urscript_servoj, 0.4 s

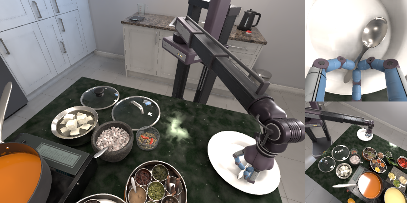R joints -69 264 278 0 -90 -31, 396 918 14, 0 0 -100, -17 99 0, 8, tips 0 -12 131, 10 7 131, -10 7 131. Torso joints 690. Camera 863 977 588, -39 -65 -66, -88 47 5
servoj([-1.2104, 0.264, 0.278, -0.0005, -1.5714, -0.5333])
rq_move(241)
set_thumb([0.000, -0.012, 0.131])
set_index([0.010, 0.007, 0.131])
set_middle([-0.010, 0.007, 0.131])
set_torso([0.690])

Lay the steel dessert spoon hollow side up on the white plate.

servoj([-1.2106, 0.263, 0.278, 0.0007, -1.5698, -0.5331])
rq_move(209)
set_thumb([0.000, -0.022, 0.133])
set_index([0.019, 0.011, 0.133])
set_middle([-0.019, 0.011, 0.133])
